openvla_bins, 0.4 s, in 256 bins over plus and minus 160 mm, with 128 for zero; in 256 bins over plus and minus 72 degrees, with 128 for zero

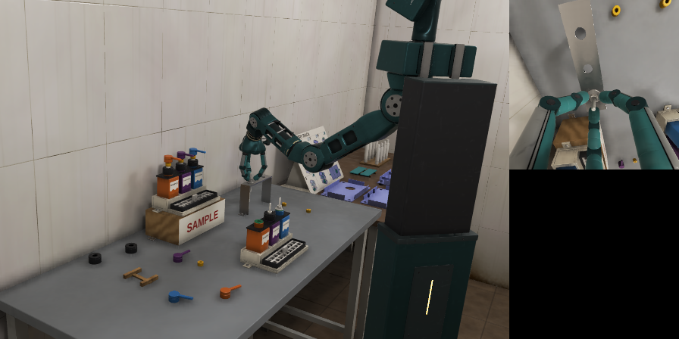R -14 24 1944, -6 96 27, 32 28 -90, 20, tips 0 -18 153, 16 9 153, -16 9 153. Base. Camera 702, 6 -96 -28

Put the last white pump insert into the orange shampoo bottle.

128 128 128 128 128 128 13 128 133 128 124 125 128 132 125 128 128 128 128
